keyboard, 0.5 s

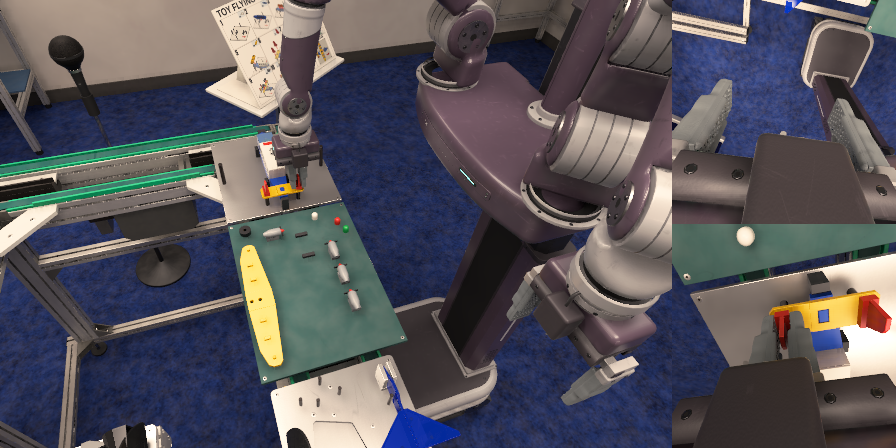R -68 688 740, 0 100 0, -95 0 -30, 13. L 256 451 215, 0 100 0, -32 0 95, 94. Base. Camera 1685, 2 75 66, 100 -3 0

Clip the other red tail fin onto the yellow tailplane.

R> f6 x3 L> d1
